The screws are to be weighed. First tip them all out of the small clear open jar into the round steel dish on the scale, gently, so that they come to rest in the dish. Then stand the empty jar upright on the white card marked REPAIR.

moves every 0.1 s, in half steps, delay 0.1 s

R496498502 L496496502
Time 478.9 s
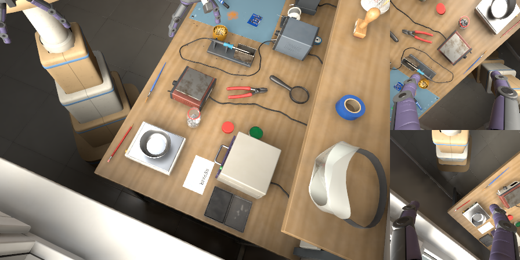C567 R406624370500600500592500538126t500426646i500574647e354546357 L508636391500600500408500462126t500575646i500426647e498543442

R496502502 L496500502
R496512502e505526497 L496510502e491504491
R494526501e507544496 L496524502e485512490
R494538501e505550497 L496538502e485526490
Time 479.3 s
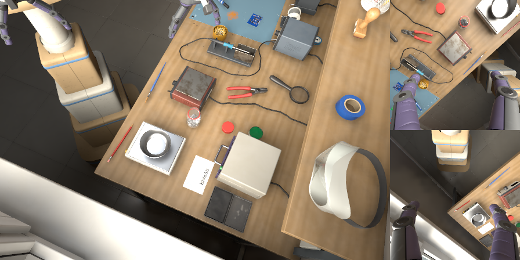C567 R405627370500600500592500538126t500426646i500574647e354551356 L508639391500600500408500462126t500575646i500426647e496544441

R496548502e504550500 L496546500e492534489
R496548502e504548500 L496548502e493536488
R496544502e503544501 L496542502e494536489
R496540502e503542501 L496538502e493536492
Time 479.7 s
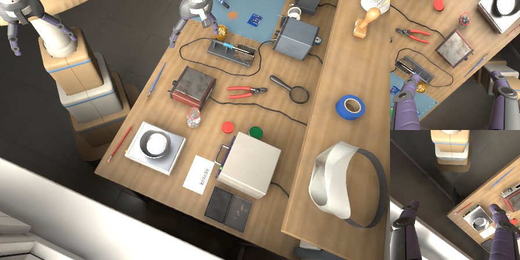C567 R405639370500600500592500538126t500426646i500574647e355561356 L508651391500600500408500462126t500575646i500426647e494552439

R496536502e503542501 L496536502e494536494
R495538503e503544501 L496538502e496538493
R496538502e503540501 L496536502e496536493
R496536502e503538501 L496536502e495536491
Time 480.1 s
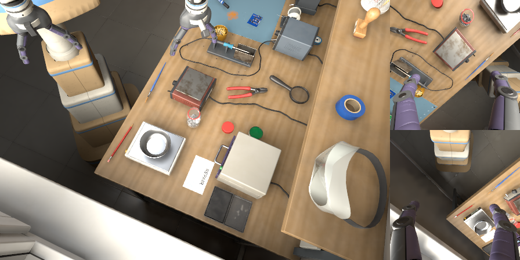C567 R405646370500600500592500538126t500426646i500574647e355570356 L508658391500600500408500462126t500575646i500426647e493559439

R496536502e502538504 L496534502e493536492
R496540502e503542501 L496538502e493538492
R496538502e503542501 L496536502e493538492
R496532502e501538502 L498532501e493534492
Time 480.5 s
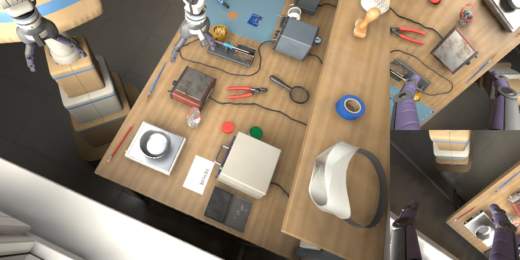C567 R406655370500600500592500538126t500426646i500574647e355579356 L508667391500600500408500462126t500575646i500426647e492566438

R496526502e500534504 L496524502e490532494
R496512500e500520504 L496512502e491518496
hold
R496498502
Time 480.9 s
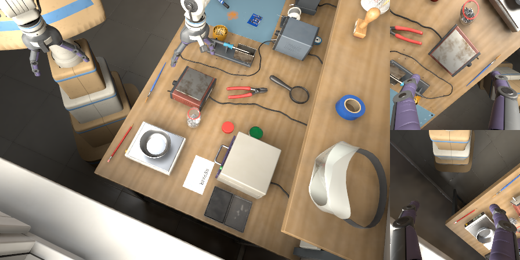C567 R405658370500600500592500538126t500426646i500574647e354583356 L508671391500600500408500462126t500575646i500426647e490570438

hold
R496500502
hold
L495498503499494503500
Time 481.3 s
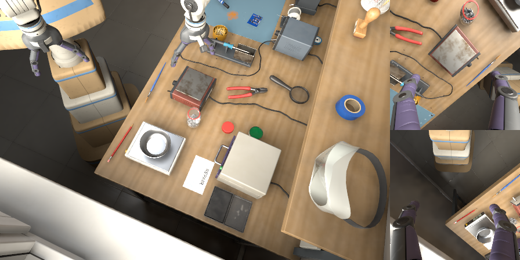C567 R405659370500600500592500538126t500426646i500574647e354583356 L508671391500600500408500462126t500575646i500426647e490570438

L492498502498486505500t500499500i500501500e517516507
L488498504500468513500t500497501i500505502e534534516
L485500506501448522500t500493503i500511504e539544522
L484500509502434529500t500497501i500505502e536542524
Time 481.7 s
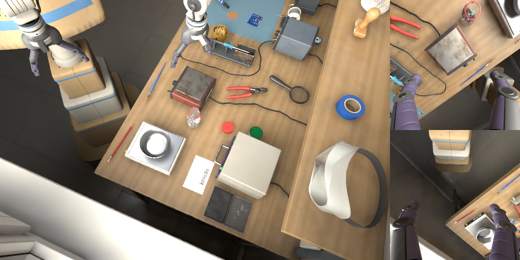C567 R405659370500600500592500538126t500426646i500574647e354583356 L505671392487599498424489436122t500570648i500432649e496575442

L484500509506426531500t500493502i500511503
L485502506507422530500t500500499i500500499
L485504506508420532500t500491502i500514502
L488502507511420533500t500501499i500498499
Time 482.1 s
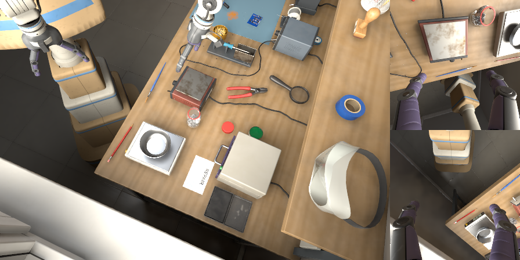C567 R405659370500600500592500538126t500426646i500574647e354583356 L503672393470595491468481407113t500567648i500437650e502584449

L490502507513424532500t500491501i500512501
L489504506514422531500t500503498i500493498
L491504505517422532500t500504498i500491497
L493504504519424535500i500489496
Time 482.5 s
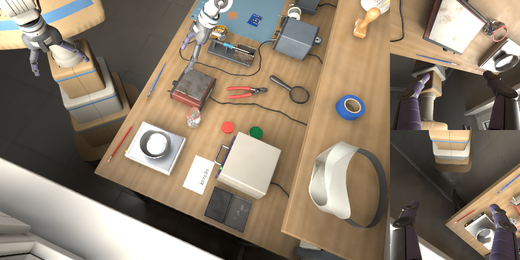C567 R405659370500600500592500538126t500426646i500574647e354583356 L501673393455586478534493406114t500566647i500436649e506593457

L493502504520424537500t500503498i500495497
L493504504520424537500t500500499
L495504503521426539500t500499500i500501500
L495504503525428541500t500499500
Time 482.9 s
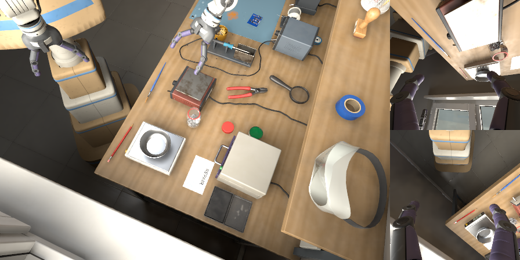C567 R405659370500600500592500538126t500426646i500574647e354583356 L500674393448578465573518434117t500567646i500433647e508604467

L496504500525430541500t500498500i500501500
L497504499524430544500t500496501i500504501
L497504499525432546500t500492501i500512502
L499506498526432547500t500497501i500505501
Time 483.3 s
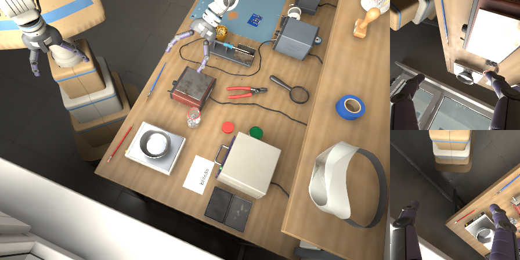C567 R405659370500600500592500538126t500426646i500574647e354583356 L500676392446569451583553482109t500563647i500438648e508616474

L499506498524434548500t500491501i500515502
L500506496525436550500t500501500i500501500
L502506495526438552500t500494500i500510500e486546521
L502506492524440553500t500502499i500497498
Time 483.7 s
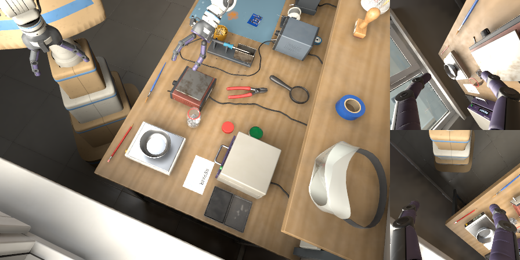C567 R405659370500600500592500538126t500426646i500574647e354583356 L502678390450559436550580534093t500558647i500448649e505629481

L502506492523440556500i500494498
L503506489524442557500
L506508485524444557500t500500499i500496499
L508510482523444558500
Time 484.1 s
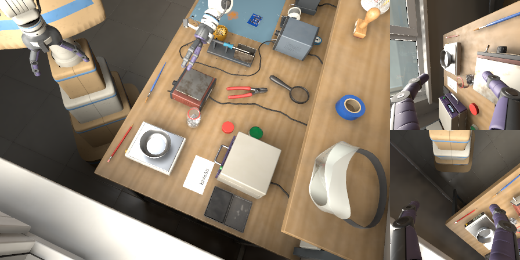C567 R405659370500600500592500538126t500426646i500574647e354583356 L503680387457551426494581559101t500559646i500442647e501640483

L509510479523444558500t500497500e486542499
L511510474523446560500t500495500i500503500e489534492
L511512467523446560500t500491501i500510501
L515516460523450556500t500498500i500504500
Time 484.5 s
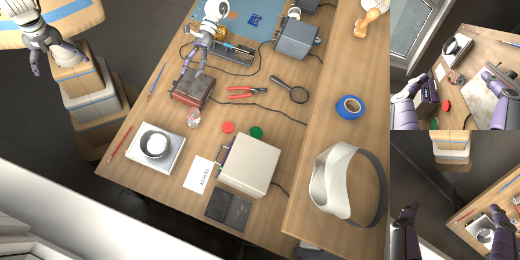C567 R405659370500600500592500538126t500426646i500574647e354583356 L507683380466547419439555557089t500552647i500447647e497649482

L519520451526452552500t500489500i500519500
L520524444524454548500t500501499i500501499
L516528441521458543500t500500499i500501499
L510530447516462537500t500504500i500498500
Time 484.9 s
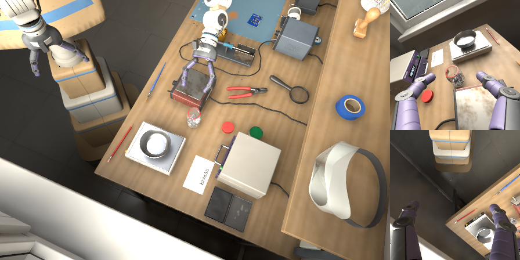C567 R405659370500600500592500538126t500426646i500574647e354583356 L511689368475551418410520539083t500551646i500452647e498654472

L505530459512464535500t500501500i500498500
L499522478506472528500t500498500
L497514490502480520500
L496504497499490510500
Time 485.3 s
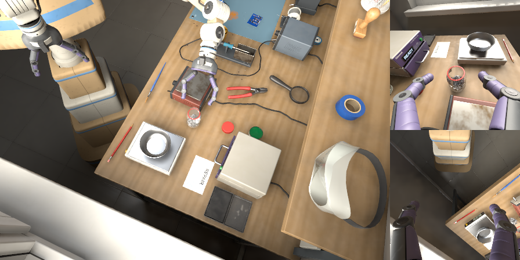C567 R405659370500600500592500538126t500426646i500574647e354583356 L512694363481550416403501523082t500550646i500451647e495660467

L496498500499496503500
hold
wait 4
L495494503
hold
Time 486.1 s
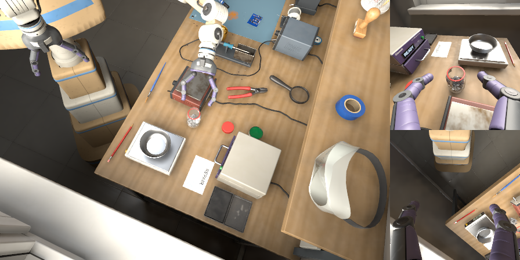C567 R405659370500600500592500538126t500426646i500574647e354583356 L512694363481550415402500522082t500550646i500451647e495661468

L495494503
hold
hold
L496502497
L495508491i500501500
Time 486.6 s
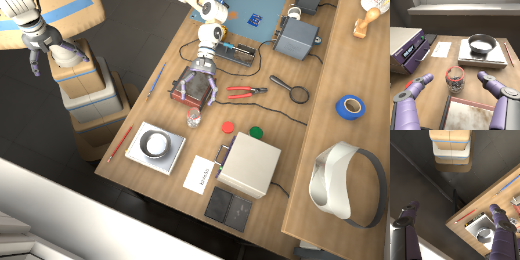C567 R405659370500600500592500538126t500426646i500574647e354583356 L512694363481550415402500522082t500550646i500451647e495661467

L494520485t500493500i500510500
L493528479t500496500i500505500
L490536473t500496500
L490540473t500498500i500506499
